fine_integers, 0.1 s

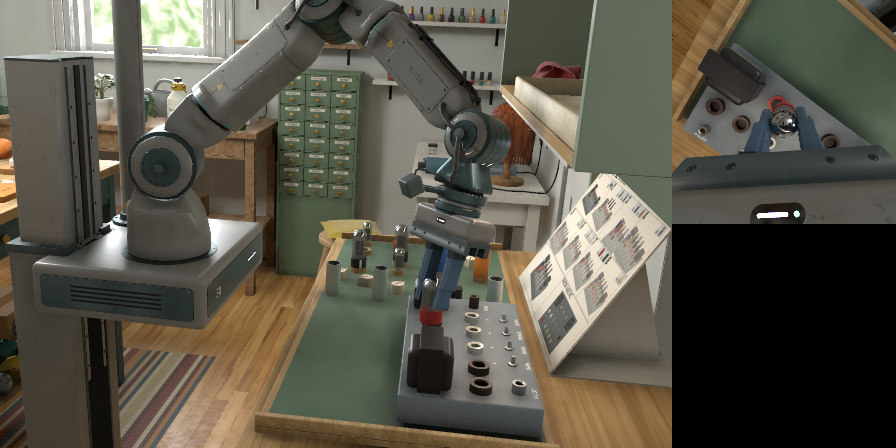R 532 -203 137, -19 -17 -97, -68 73 0, 27. Base. Camera 545 -1118 496, -16 95 -28, 98 17 4
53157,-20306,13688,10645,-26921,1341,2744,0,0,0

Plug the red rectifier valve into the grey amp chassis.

53457,-21493,12078,9086,-27505,1290,40,-1,0,-1
